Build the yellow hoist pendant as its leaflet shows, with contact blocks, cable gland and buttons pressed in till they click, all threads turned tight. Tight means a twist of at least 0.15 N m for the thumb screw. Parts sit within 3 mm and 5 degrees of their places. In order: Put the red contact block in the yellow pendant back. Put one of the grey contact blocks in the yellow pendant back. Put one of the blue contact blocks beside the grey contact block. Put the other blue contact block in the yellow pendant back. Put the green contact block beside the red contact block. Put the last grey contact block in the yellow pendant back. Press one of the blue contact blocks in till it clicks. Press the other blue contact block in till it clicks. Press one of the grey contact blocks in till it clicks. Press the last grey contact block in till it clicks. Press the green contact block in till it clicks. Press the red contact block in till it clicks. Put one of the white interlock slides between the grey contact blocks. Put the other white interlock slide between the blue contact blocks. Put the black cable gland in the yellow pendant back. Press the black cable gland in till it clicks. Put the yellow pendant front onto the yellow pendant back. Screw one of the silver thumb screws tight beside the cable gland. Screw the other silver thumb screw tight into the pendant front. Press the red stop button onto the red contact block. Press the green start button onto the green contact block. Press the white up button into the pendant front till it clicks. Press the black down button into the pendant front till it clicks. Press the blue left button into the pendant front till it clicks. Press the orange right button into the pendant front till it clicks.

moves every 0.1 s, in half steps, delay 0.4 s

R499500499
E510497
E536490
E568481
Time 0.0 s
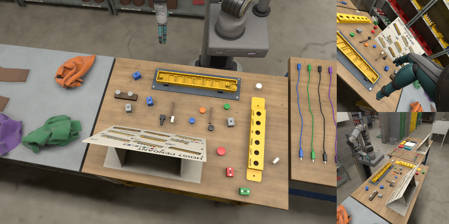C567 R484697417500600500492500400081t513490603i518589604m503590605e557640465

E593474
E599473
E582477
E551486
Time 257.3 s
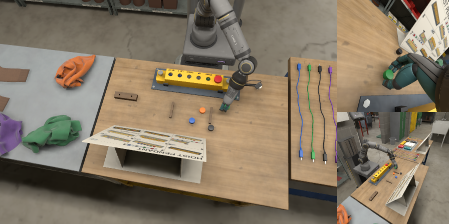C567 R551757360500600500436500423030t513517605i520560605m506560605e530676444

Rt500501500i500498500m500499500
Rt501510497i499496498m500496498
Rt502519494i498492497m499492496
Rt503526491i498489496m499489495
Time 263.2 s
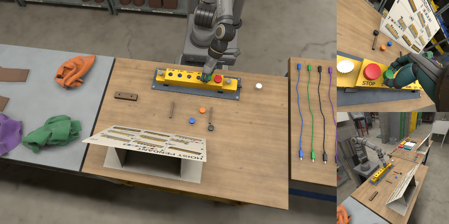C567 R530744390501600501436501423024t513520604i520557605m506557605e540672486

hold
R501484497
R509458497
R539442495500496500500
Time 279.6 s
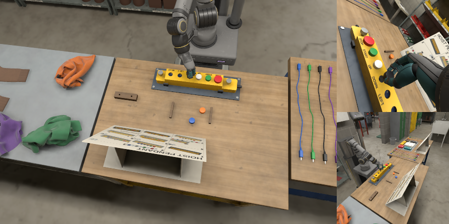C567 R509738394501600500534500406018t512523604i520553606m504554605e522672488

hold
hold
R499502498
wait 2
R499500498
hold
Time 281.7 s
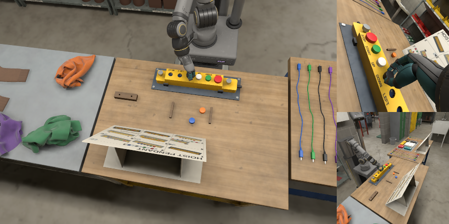C567 R509742394502600501534501406018t512523604i520553606m504554605e522672487

hold
hold
R499506498
R499512498
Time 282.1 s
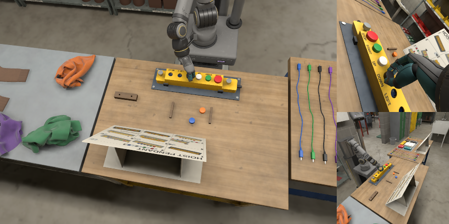C567 R509744394502600501534501406018t512523604i520552606m504554605e522672486

R499514498
R498516501
R497506499t505525491i497487495
R497500499
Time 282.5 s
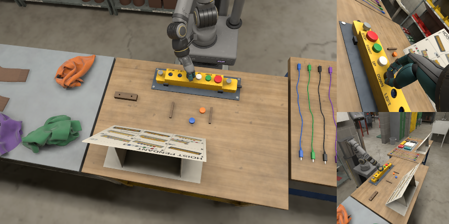C567 R509744394502600501534501406018t511522604i520551605m506554605e522672486

R497498499
hold
hold
hold
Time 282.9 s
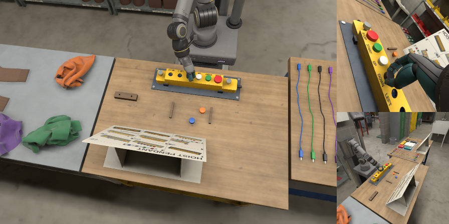C567 R509744394502600501534500406018t511522604i520551605m506554605e522672486

Rt503513497i499493498m499495498
Rt499500500i500499500m500499500
Rt500499500i500501500m500501500
Rt500499500i500502500m500502500
Rt500498500i499502500m500502500
Rt500498500i499502500m500503500
Rt501492500i500511499m500508500
Rt501490500i500517499m500511500
Rt502493500i500513499
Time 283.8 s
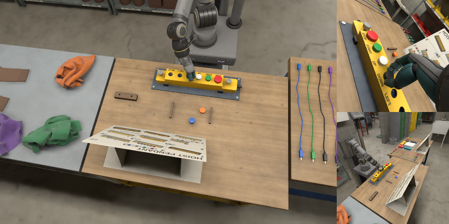C567 R509744394502600501534501406022t511520604i521554606m506556605e522672486

Ri500506500m500506500
hold
Ri500499500
R500484494i500499500
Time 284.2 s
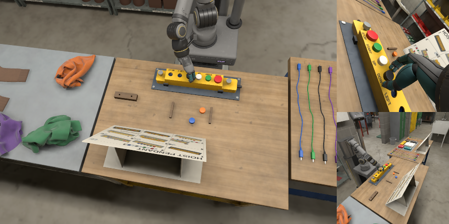C567 R509744394502600501534501406040t512512605i520566605m506564605e522672486

R501456485
R501440453
R502446406
R503464366498500501500
R505482340
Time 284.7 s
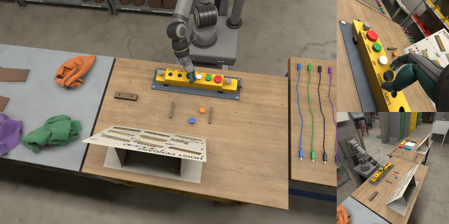C567 R509743394502600501534501406045t513511604i520568605m506568605e522672486

R505502336
R505524336
R503554353496500501500
R503586383
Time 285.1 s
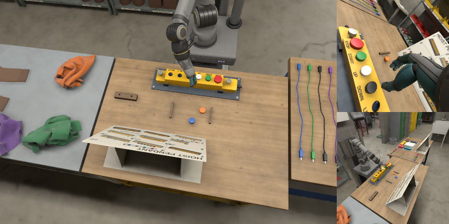C567 R509735381502600502535501406045t513510604i520568605m506568605e524670475

R501600423
R499594460
R497568484
R496538495
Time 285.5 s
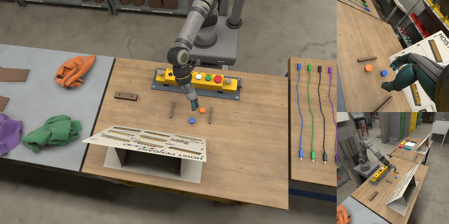C567 R510737354501600502535501406045t513510604i520568605m506568605e531675446

hold
hold
hold
hold
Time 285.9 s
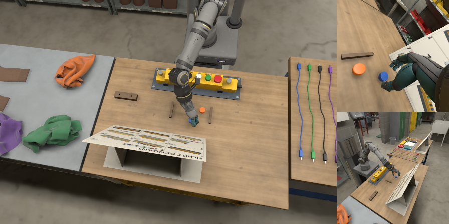C567 R510752344501600500535500406045t513510604i520568605m506568605e531682434

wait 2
R501506502t500505500i500495500m500495500
R501514502501500502500
R501518502t500505500i500495500m500495500
R500518500t500504500i500495500m500495500
R500512500t500504500i500495500m500495500
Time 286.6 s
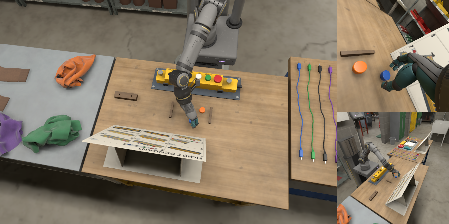C567 R510754344501600500534500406045t513510604i520568605m506568605e531682434

Rt500504500i500495500m500495500
Rt500504500i500495500m500495500
Rt500504500i500495500m500495500
Rt500504500i500495500m500495500
